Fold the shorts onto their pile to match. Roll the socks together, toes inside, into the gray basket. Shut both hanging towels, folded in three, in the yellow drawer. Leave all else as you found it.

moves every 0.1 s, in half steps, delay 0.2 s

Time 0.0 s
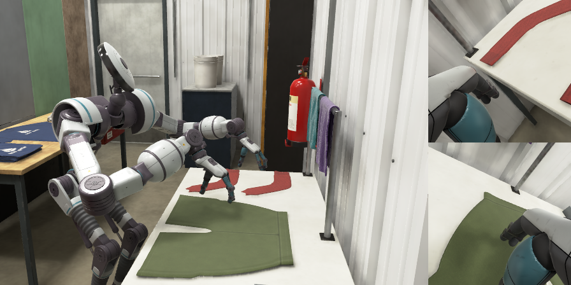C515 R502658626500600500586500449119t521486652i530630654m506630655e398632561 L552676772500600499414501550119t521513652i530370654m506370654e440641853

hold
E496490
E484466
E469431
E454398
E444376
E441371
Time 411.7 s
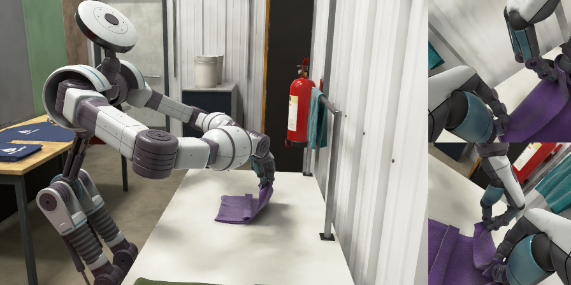C515 R553641616516598508539486591001t522551651i528573654m506570654e459577503 L556648648517599498402517513000t522444651i533435654m506435652e474604760

R525520498 L522514498
R515512498 L513510499
hold
R500498500
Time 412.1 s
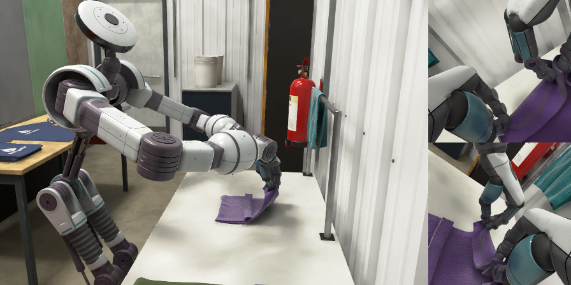C515 R559645615516598508539486591001t522551651i528573654m506570654e462580507 L561651647517599498402517513000t522444651i533435654m506435652e475606758

hold
hold
hold
hold
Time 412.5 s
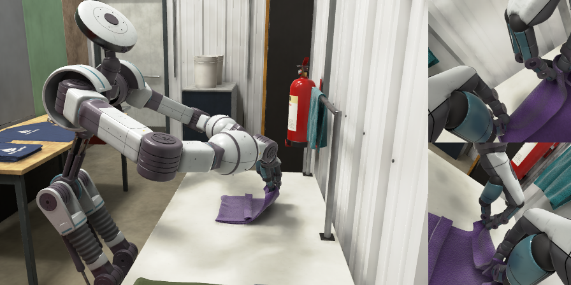C515 R559645615517598508539486591001t522551651i528573654m506570654e462580507 L561651647517598498402518512000t522444651i533435654m506435652e475606757

hold
R511508498 L509504499
R524516497 L519508497499500503500
R533524496 L530514495
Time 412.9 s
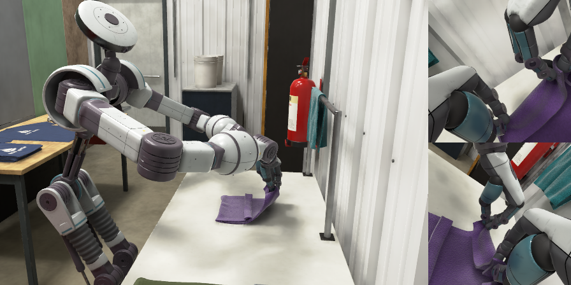C515 R559645615517598508539486591001t522551651i528573654m506570654e462580507 L561651647517598498402518512000t522444651i533435654m506435652e475606757

R539528494 L534518495499500503500
R541534493e516514525 L536522496501500502500e514500481
R542538495 L538524497501500502500
R541540493 L538526497499500503500
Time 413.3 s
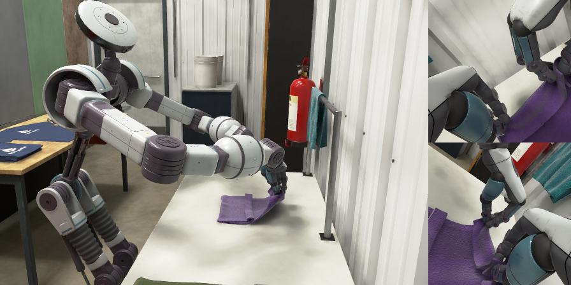C515 R566650614516598508539486591001t522551651i528573654m506570654e464583511 L567654646515599498402515512000t522444651i533435654m506435652e477607755

R536546493 L536530496500500504500
R532546494499502498500 L534530497500500504500
R526542495 L529528498
R521536496 L522524498499500503500
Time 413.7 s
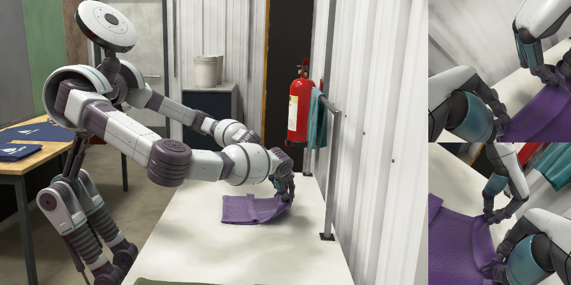C515 R574659612516598509539486591001t522551651i528573654m506570654e467588517 L574660645513599498402513513000t522444651i533435654m506435652e480607750

R514530496 L518520498
R508518497
R503506498 L503506501500500500500
L500500500
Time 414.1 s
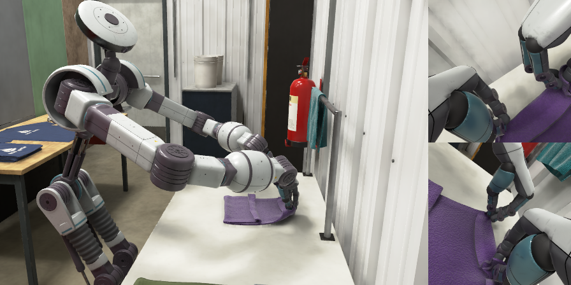C515 R578666612517598508539486591001t522551651i528573654m506570654e469593521 L579665645511599498401511512000t522444651i533435654m506435652e481609746

hold
hold
R500502496t503525489
R498500494t502518493i501483494m500494497e500494496
R497500492t500501499i501495498m500502499e498494494
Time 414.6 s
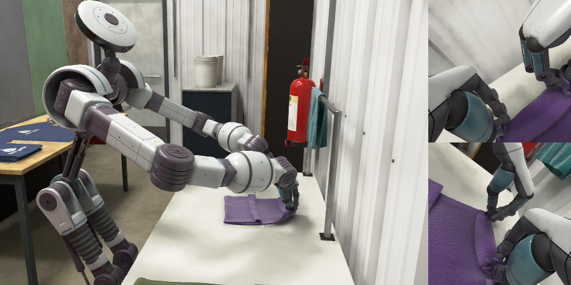C515 R578666612517598508539486591001t522551651i528573654m506570654e469593522 L579665645511599498401511512000t522444651i533435654m506435652e481609746

R497498492t499492502i501500500m500503500e498496494
R497502492t499487502i500504500m500506500e497500495
R497500492t499489502i501503500m500504501
R497498492t500491501i500505500m500505501
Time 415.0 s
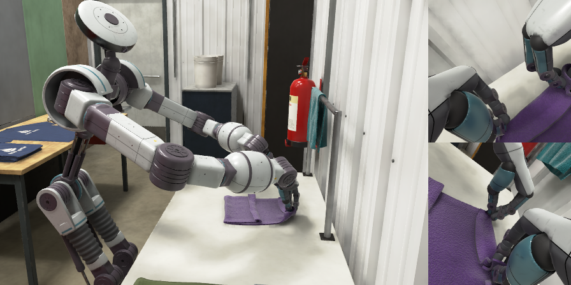C515 R577666610517598508539486591005t522548651i529573654m506573654e468592521 L579665645511599498401511512000t522444651i533435654m506435652e481609746

R496500493t500498500i500502500m500502500
R497500495t500497500i500505500m500504500
R497500495t500499500i500502500m500502500
R497500492t500496500i500505500m500505500
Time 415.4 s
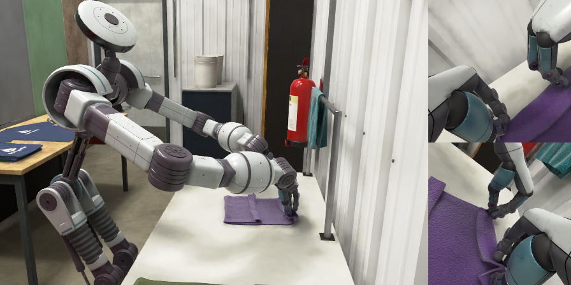C515 R577666609517598508539486591022t521536653i530578654m506578654e467592519 L579665645511599498401511512000t522444651i533435654m506435652e481609746

R497500492t500498500i500502500m500502500
R497500492t500495500i500505500m500505500
R496496493t500498500i500502500m500502500
R496474493t500495500i500504500m500505500
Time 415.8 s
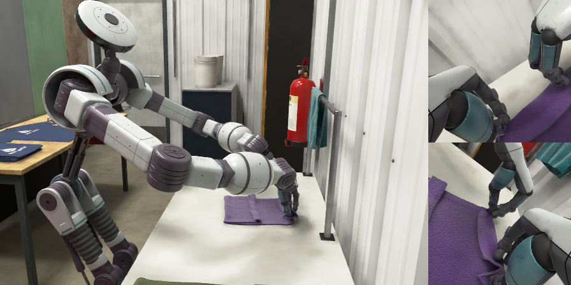C515 R576666607517598508539486591029t521534653i530583654m506583654e467592518 L579665645511599498401511512000t522444651i533435654m506435652e481609746

R496450493t500494500i500505500m500505500
R497438495e500466481
R493446497e498468482
R489462498506508501500e489476476
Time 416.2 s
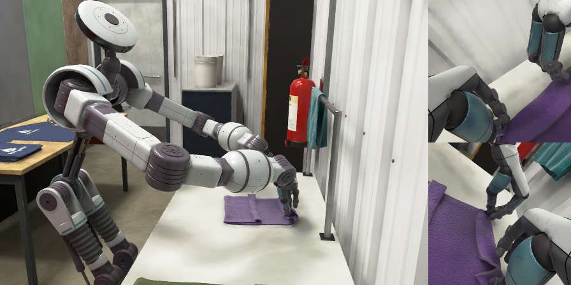C515 R575661606517598508539486591039t521529653i530587654m506588654e466590516 L579665645511599498401511512000t522444651i533435654m506435652e481609746

R483474499508518502500e481484470
R473486498510524501500e472486461
R462484500512528500500
R449486502513530499500
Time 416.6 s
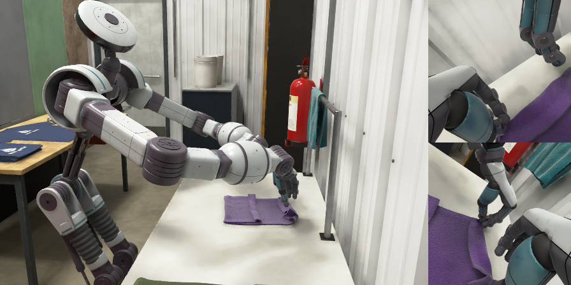C515 R573653606517598510545483588044t521526653i530590654m506590654e464585511 L579665645511599498401511512000t522444651i533435654m506435652e481609746

R438486504514532500500
R431492506515534502500
R430496509515534502500
R434500509514534496500
